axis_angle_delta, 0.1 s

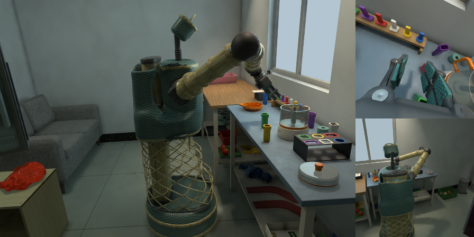R 633 -106 186, 61 9 -79, 18 -98 2, 44. Base. Camera 168 -1615 547, -9 95 -31, 100 7 -6

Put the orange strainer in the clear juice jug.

position: -0.6 5.5 -1.1; rotation: 0.09 -0.07 0.99 6.5
base: 0.0 0.0 0.0
